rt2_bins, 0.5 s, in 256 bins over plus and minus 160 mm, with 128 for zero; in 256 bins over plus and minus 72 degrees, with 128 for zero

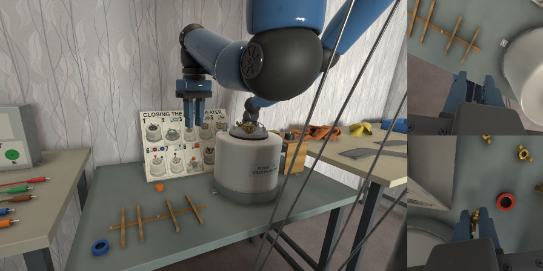R 569 -118 79, 12 4 -99, 33 -94 0, 14. L 348 223 279, 0 0 -100, 31 -95 0, 26. Base. Camera -169 406 394, 89 -37 -27, -38 -93 2

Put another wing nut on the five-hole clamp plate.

0 129 128 203 128 128 128 233 128 128 128 128 128 128 185 128 128 128
